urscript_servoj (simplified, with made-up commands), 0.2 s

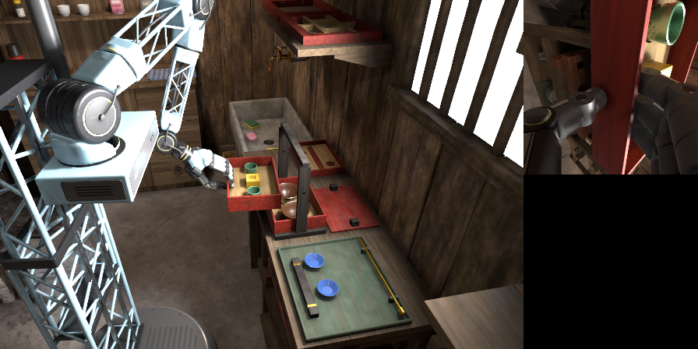R joints -58 64 11 139 54 -67 16, 366 326 131, 72 4 -70, 70 3 72, 8, tips 0 -17 174, 30 15 178, 0 14 178, -30 15 178. Torso joints 736. Base. Camera 449 -827 937, 4 83 -56, 100 -5 -1
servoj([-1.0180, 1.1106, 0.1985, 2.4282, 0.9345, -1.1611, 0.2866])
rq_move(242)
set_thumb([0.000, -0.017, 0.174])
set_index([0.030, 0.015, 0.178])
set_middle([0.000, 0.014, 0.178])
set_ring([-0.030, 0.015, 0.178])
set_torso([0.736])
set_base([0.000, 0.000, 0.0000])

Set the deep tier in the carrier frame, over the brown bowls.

servoj([-1.0081, 1.1458, 0.1632, 2.4784, 0.8841, -1.2230, 0.3670])
rq_move(255)
set_thumb([0.000, -0.001, 0.168])
set_index([0.030, 0.003, 0.173])
set_middle([0.000, 0.003, 0.173])
set_ring([-0.030, 0.004, 0.174])
set_base([0.000, 0.000, -0.0002])
